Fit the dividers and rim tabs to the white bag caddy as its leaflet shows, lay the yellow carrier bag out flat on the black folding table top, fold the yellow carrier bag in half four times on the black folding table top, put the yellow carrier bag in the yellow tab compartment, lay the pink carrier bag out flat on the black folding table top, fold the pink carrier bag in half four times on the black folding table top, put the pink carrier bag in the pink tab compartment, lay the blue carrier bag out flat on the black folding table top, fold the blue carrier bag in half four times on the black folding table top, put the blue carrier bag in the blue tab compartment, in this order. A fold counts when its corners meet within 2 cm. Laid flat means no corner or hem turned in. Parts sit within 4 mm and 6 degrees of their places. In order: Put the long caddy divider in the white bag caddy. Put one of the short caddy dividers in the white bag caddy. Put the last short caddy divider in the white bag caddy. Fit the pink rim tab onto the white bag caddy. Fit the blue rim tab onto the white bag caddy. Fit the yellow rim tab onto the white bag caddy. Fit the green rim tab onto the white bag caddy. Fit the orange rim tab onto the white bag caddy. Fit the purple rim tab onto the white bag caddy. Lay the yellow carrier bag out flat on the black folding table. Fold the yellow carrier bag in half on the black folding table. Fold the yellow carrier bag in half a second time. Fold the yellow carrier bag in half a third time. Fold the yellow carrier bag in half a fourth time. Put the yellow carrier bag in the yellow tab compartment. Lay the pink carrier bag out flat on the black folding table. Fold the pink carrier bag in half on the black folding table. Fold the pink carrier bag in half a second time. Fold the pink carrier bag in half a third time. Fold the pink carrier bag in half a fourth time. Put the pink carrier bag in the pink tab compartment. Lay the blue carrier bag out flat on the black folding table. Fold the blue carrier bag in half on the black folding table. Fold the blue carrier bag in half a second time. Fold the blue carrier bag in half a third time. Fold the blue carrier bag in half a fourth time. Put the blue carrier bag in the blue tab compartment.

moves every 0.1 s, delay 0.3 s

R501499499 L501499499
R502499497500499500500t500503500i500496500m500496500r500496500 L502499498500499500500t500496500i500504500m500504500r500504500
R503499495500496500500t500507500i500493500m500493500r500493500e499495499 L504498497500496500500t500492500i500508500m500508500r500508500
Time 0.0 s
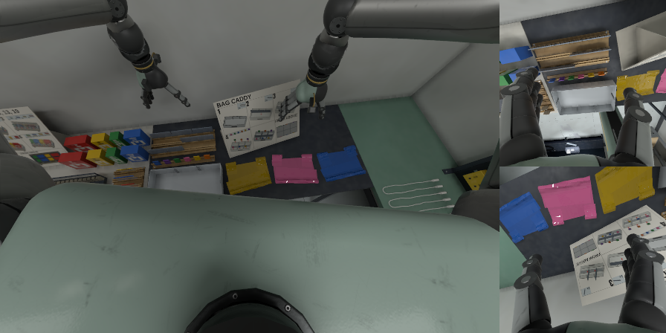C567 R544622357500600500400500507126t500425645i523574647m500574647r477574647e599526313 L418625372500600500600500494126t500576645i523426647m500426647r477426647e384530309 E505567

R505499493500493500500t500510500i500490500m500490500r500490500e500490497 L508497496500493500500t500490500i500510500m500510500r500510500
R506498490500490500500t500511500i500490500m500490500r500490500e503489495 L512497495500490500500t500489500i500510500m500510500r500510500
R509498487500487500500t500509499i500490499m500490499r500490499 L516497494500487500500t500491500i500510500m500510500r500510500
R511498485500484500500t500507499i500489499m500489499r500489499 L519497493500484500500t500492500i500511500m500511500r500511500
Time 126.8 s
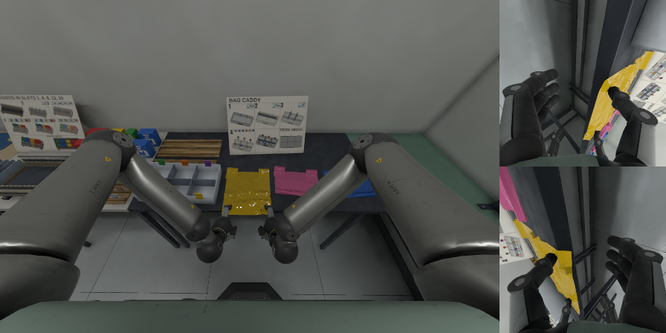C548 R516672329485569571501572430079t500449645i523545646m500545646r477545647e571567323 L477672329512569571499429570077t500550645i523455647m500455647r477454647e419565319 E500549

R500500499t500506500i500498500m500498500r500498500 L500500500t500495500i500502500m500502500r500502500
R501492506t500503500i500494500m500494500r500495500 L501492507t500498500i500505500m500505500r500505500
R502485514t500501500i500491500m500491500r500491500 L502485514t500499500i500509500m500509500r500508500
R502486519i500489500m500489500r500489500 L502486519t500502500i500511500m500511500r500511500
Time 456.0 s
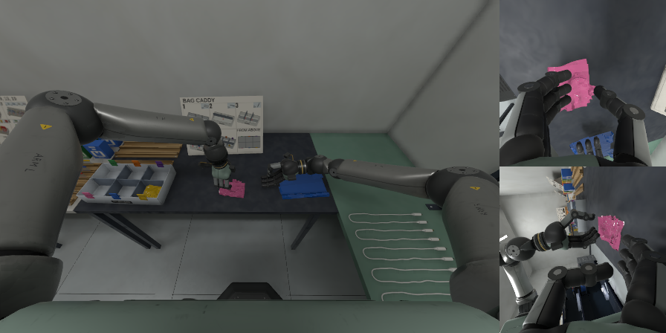C548 R510635364402521498521598500021t500527611i523566647m500566646r477565647e611574303 L472653366505598520520479596035t500527645i523474647m500475646r477474647e413543318 E500549

L501503499500504500500
L501490499501506500500
L502479499501508500500
L504481499500511500500e501484499
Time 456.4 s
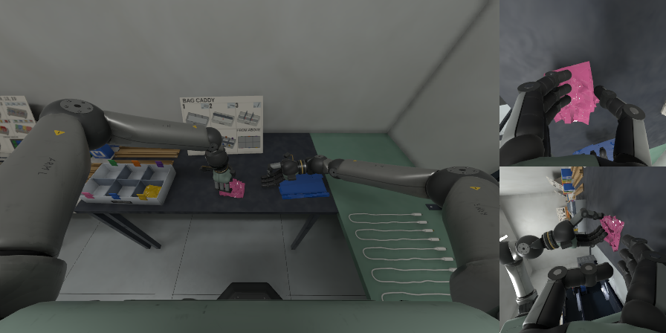C548 R510635364402521498521598500021t500527611i523566647m500566646r477565647e612574303 L472659366505598519524480595035t500527645i523474647m500475646r477474647e415547319 E500549

L506489499500513500500e506491501
L510495499500515500500e508496502
L514498499500517500500
L513499499500518500500
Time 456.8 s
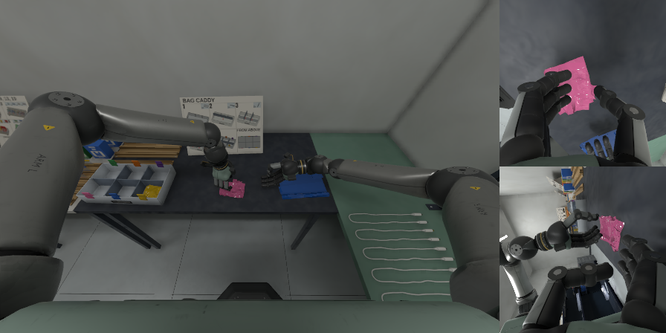C548 R510635364402521498521598501021t500527611i523566647m500566646r477565647e612574303 L473653366507598519535479591035t500527645i523474647m500475646r477474647e414542318 E500549

L510500499500517500500
L505501499500511500500
L502504499500505500500
L500508499500503500500
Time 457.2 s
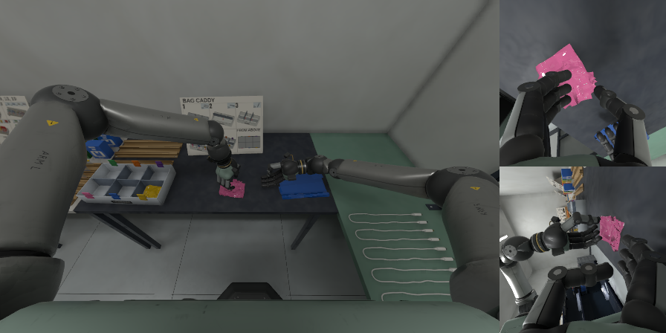C548 R510635364402521498521598500021t500527611i523566647m500566646r477565647e611574303 L479652366512598517557480580035t500527645i523474647m500475646r477474647e417541319 E500549

L500512499500502500500
L499515499500502500500
L499515499501502500500
L499509499
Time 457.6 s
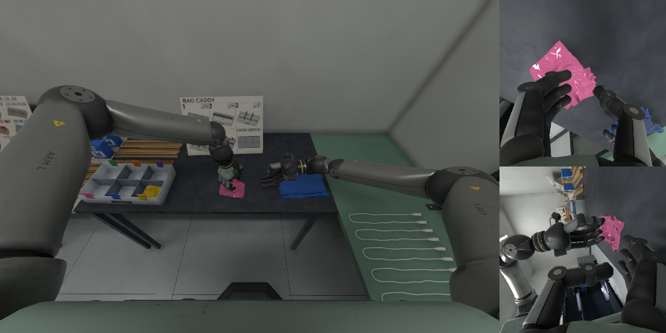C548 R510635364402521498521598500021t500527611i523566647m500566646r477565647e611574303 L480654366513598515566480572035t500527645i523474647m500475646r477474647e419542319 E500549

hold
L499499499500500500500
hold
hold
